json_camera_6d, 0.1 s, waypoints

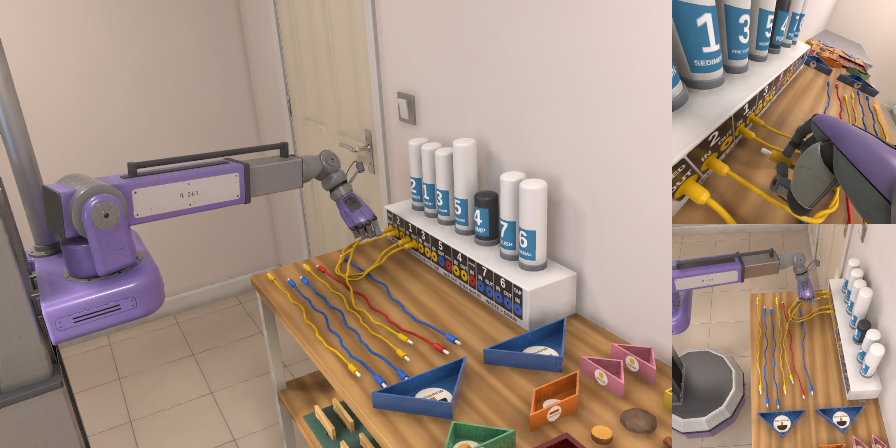R 99 35 1736, 32 75 58, 47 41 -78, 0, tips 18 36 106, 19 56 103, 7 32 70, -8 29 65, -17 31 57. Base. Camera 767, -11 -92 -38
{"arm": {"position": [0.099, 0.035, 1.736], "rotation": [0.824, -0.521, 0.223, 0.469, 0.406, -0.784], "gripper": 0.000, "thumb": [0.018, 0.036, 0.106], "index": [0.019, 0.056, 0.103], "middle": [0.007, 0.032, 0.070], "ring": [-0.008, 0.029, 0.065], "little": [-0.017, 0.031, 0.057]}, "base": [0.000, 0.000, 0.000]}

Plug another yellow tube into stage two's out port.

{"arm": {"position": [0.124, 0.051, 1.764], "rotation": [0.850, -0.485, 0.206, 0.432, 0.418, -0.799], "gripper": 0.000, "thumb": [0.022, 0.063, 0.083], "index": [0.025, 0.033, 0.081], "middle": [0.007, 0.032, 0.071], "ring": [-0.008, 0.029, 0.064], "little": [-0.016, 0.031, 0.057]}, "base": [0.000, 0.000, 0.000]}
